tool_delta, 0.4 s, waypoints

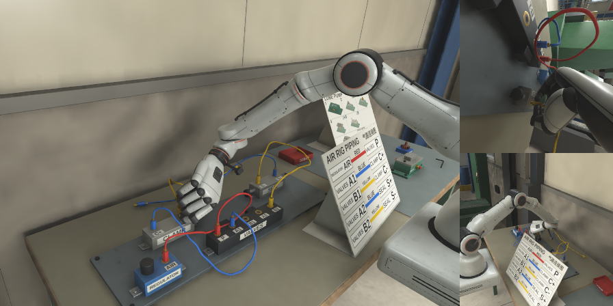R -122 563 788, -77 63 -14, 25 8 -97, 0, tips 20 51 153, 26 79 157, 10 64 89, -15 61 79, -31 60 72. Base. Camera 627, 2 42 91, 100 -5 0

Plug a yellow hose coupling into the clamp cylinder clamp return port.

R509503510500503498500t507522491i505477486m500500500r500500500l501500500 B500500500
